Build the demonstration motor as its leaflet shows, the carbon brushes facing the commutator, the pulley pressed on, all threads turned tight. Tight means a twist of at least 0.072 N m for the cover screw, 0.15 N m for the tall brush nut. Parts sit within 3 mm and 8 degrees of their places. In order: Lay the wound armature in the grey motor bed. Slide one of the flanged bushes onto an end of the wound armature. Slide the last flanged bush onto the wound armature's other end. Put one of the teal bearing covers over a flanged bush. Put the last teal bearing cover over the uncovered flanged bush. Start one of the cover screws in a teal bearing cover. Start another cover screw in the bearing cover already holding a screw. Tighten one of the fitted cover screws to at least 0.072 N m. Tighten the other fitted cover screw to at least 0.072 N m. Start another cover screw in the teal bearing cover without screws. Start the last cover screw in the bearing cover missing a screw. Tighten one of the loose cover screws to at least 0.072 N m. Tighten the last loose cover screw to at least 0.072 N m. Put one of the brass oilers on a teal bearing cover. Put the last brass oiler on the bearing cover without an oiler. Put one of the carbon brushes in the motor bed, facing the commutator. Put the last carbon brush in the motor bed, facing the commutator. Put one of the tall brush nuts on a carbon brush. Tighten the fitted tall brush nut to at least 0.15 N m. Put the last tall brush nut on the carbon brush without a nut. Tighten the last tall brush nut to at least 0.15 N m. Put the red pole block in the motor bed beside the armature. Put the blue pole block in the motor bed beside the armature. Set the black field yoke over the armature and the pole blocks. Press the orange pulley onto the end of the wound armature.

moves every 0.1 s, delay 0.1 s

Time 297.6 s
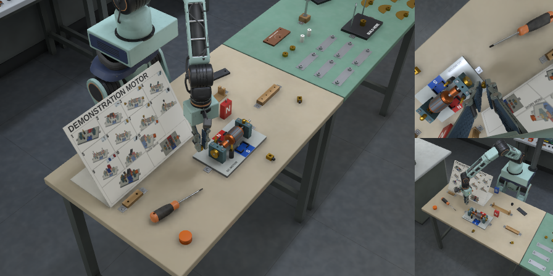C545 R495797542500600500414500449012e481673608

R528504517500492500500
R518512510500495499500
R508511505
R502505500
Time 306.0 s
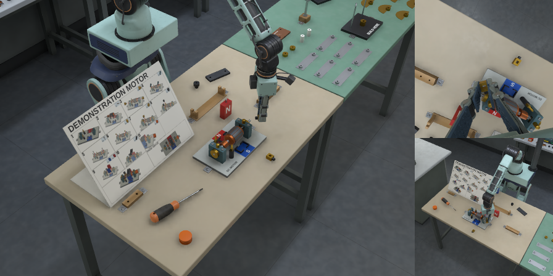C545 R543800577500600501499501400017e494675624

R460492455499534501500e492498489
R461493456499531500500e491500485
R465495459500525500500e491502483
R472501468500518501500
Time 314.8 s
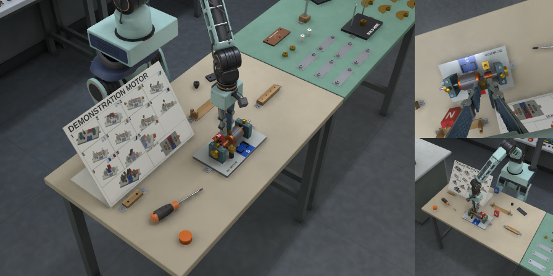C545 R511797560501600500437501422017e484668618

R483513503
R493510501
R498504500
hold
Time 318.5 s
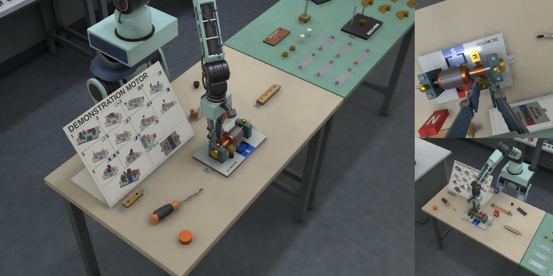C545 R505809561500600501437501422022e484671612

R500471500
R498458500
R497449500
R495442500499500499500
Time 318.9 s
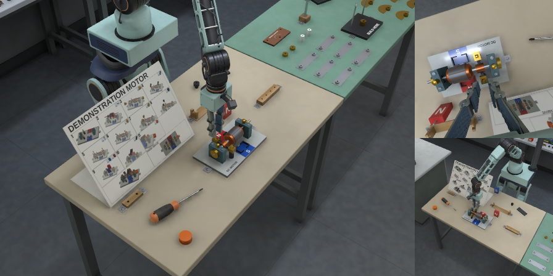C545 R505798561500600500437500422022e480665617

R490439499
R486440499
R481440498500500500500
R474443498500500499500
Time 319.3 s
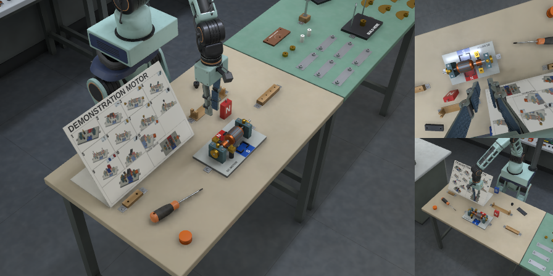C545 R501772561502600499437500422022e468652627

R467446498499501499500
R460454497499501499500
R454459496
R447466496500500499500
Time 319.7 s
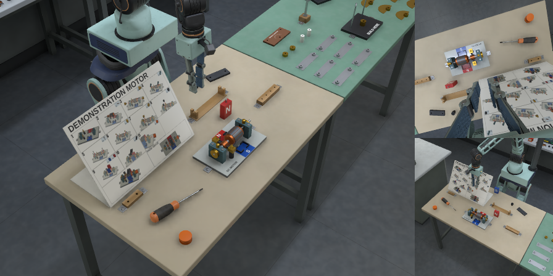C545 R487748560504600497437500422022e453644636

R444475496500501499500
R441483496499501500500
R440489496499500500500
R438495496499500499500
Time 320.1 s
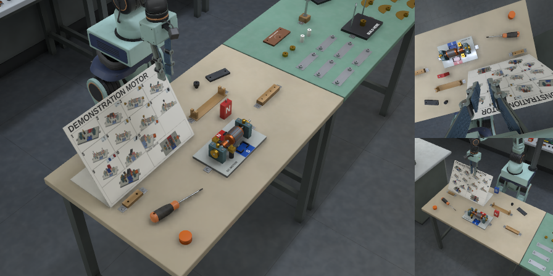C545 R463736559506600496436501423022e439640643

R438501495499501499500
R438507495499501499500
R439514496
R441521496499501500500
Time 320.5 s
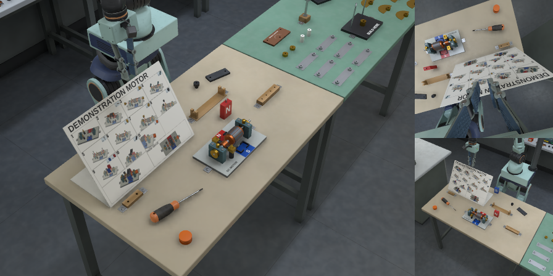C545 R436736557509599494436501423022e434640644

R445528496499501499500
R450537496498500499500e508508467
R457544496498500500500
R464549497
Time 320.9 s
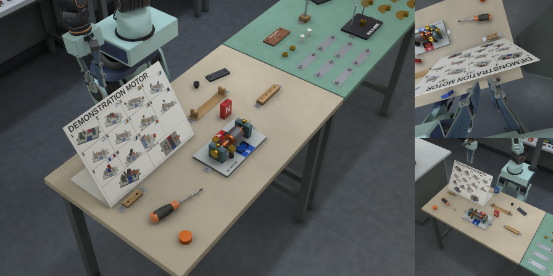C545 R412749555512599493436502424022e436642633

R470553498499501500500
R476558498498501499500
R482558498
R487561499
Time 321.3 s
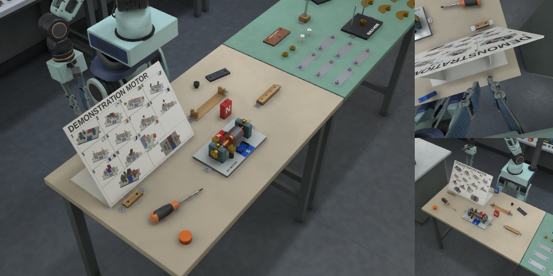C545 R398772554513599491435502424022e434650613

R491560499498500500500e485527463
R495556499
R498549500499501500500
R500537499
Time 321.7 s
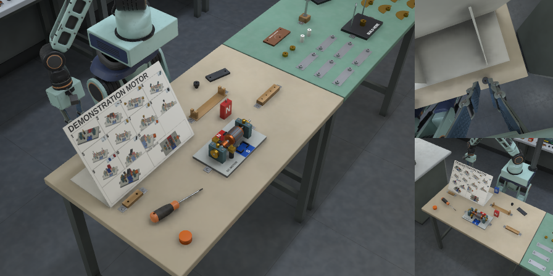C545 R393798554514599490435501424022e427662597

R501525499499500500500
R501512499
R500505500
R500501500
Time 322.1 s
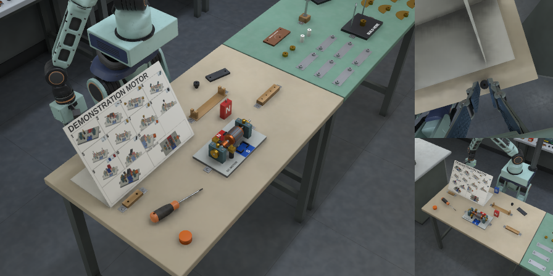C545 R393810554514598489434501425022e422668591

hold
hold
hold
R501500500500500500514
hold
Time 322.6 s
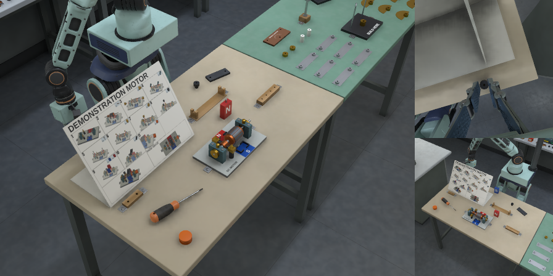C545 R393810554514598489434501425022e422668591

R500500500
hold
hold
R499506502
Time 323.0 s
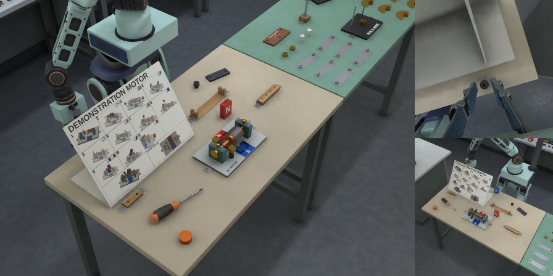C545 R393810554514598489434501425036e422668591

R498514504
R498516503
R499514501
R500508500
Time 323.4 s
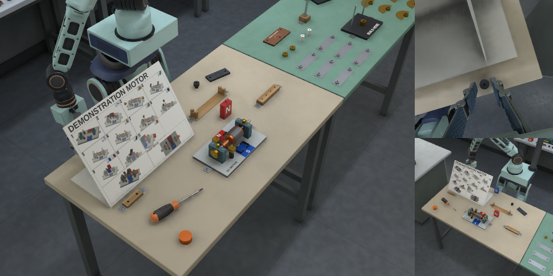C545 R392815555514598489434501425036e419671589

hold
hold
hold
R500500500500500500464
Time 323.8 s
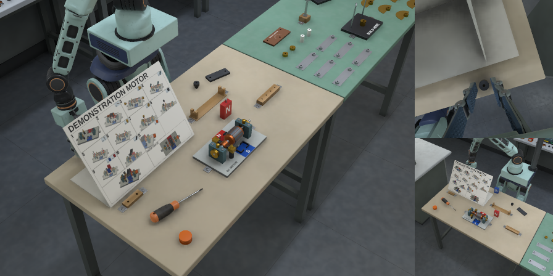C545 R392817555514598489434501425036e418672588

hold
hold
hold
hold
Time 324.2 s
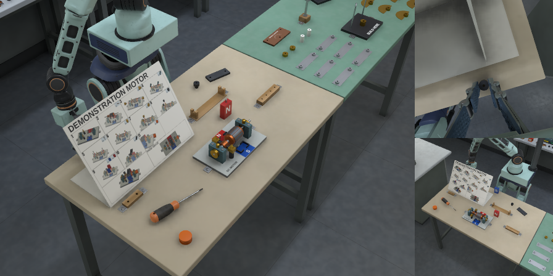C545 R392817555514598489434501425024e418672588

hold
R500496500
R500485500
R500472500
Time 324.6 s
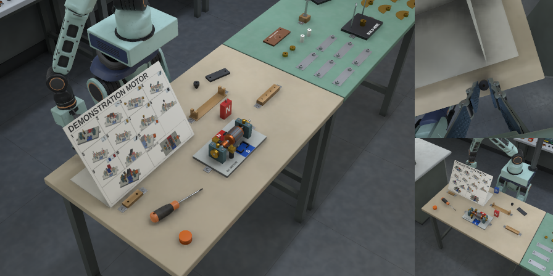C545 R392815555514598489434501425023e418672588

R501461500e519478518
R501452500
R502445500
R503440500501499500500
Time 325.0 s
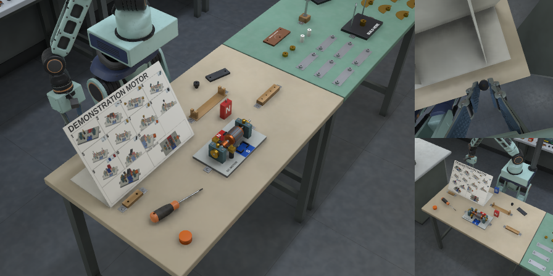C545 R392797555514598488434500425023e425662596

R507440500501498500500
R512441499501497500500
R518444499
R525445499500498500500
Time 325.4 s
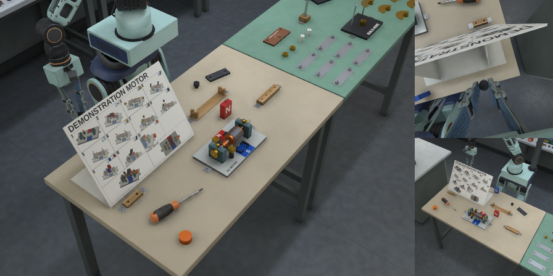C545 R396771555513598489436500423023e432650613

R532449499500497499500
R539455499501497499500
R546460498501497500500
R552467498501496500500
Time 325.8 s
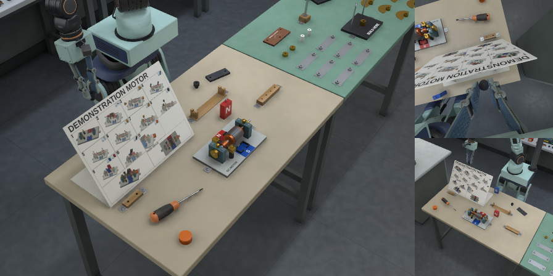C545 R411750554514598489439500421023e434643631

R555475498501496499500
R556481497500497499500
R558486498500497499500
R561490499500497499500
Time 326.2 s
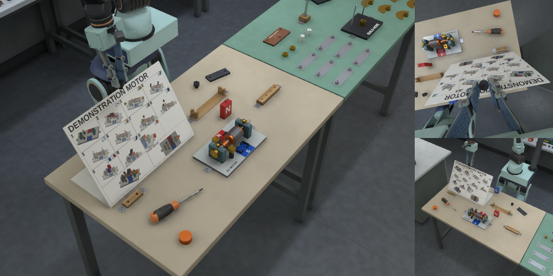C545 R435739553514599491443500418023e434640641

R561495498500496499500
R559500497500496499500
R560503498500497499500
R560506498500497499500
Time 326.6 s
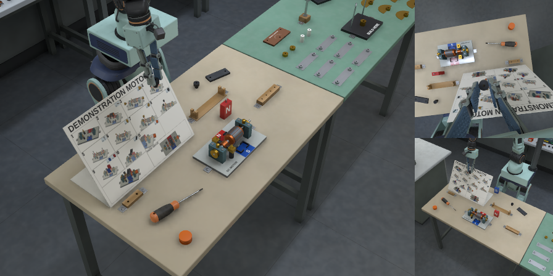C545 R462737553514599492448500415023e438640641

R559510498500496499500
R558516498500496499500e529508487
R556521498499497500500
R553527498499497500500
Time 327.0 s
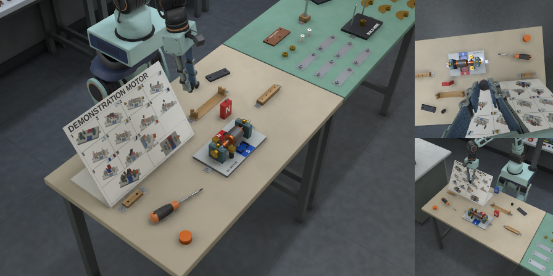C545 R487743552515599493452501412023e449643636

R548534498500497499500
R542541498500497499500
R536547498499498499500
R530552499499498499500
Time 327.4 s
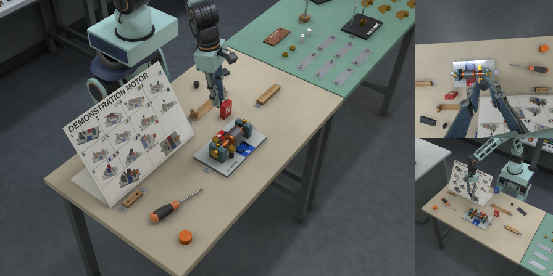C545 R508759551515599494456501410023e463650628

R522555499499498499500
R515555499499498499500
R508552499499498499500
R504546499
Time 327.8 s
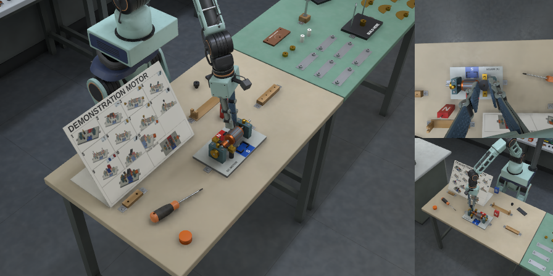C545 R517783551515599494459501409023e474660619

R501535499
R499524500500499500500
R500512500
hold
